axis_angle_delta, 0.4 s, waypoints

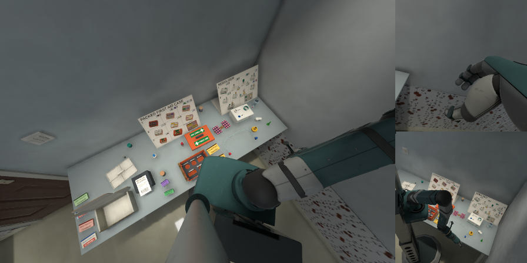R 364 -307 288, 35 -6 -93, 39 -90 21, 45, tips 15 16 124, 24 76 125, 6 77 125. Base. Camera -3 190 1051, 38 12 -92, 29 -96 0

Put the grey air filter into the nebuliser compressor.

position: 7.6 11.5 8.3; rotation: 0.98 0.06 0.21 19.1; gripper: 4.6; thumb: 0.0 0.0 0.0; index: 0.0 0.1 0.0; middle: 0.0 -0.1 0.0
